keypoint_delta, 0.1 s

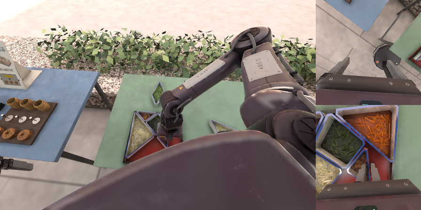R 54 636 201, 0 100 0, 100 0 -9, 14. L -472 444 15, 0 100 0, 91 0 42, 110. Base. Head -25 58. Camera 677, 0 85 53, 100 0 0

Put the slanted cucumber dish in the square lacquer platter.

R501496500499500501499500500 L500500500500500500500500500 E501500
